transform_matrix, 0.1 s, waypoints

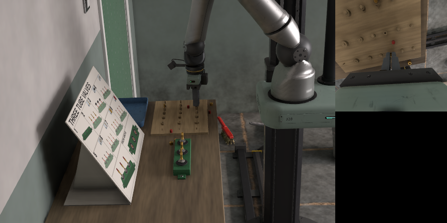R -79 -333 39, 0 0 -100, -99 16 0, 4. Base. Camera 1824 -294 893, -90 -7 -42, -5 100 -6
matrix: -0.156 -0.988 -0.003 -0.079 -0.988 0.156 0.001 -0.333 -0.001 0.003 -1.000 0.039; gripper: 0.004
base: 0.000 0.000 0.000

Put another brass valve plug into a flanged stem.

matrix: -0.159 -0.987 0.003 -0.079 -0.987 0.159 -0.004 -0.332 0.003 -0.003 -1.000 0.039; gripper: 0.000
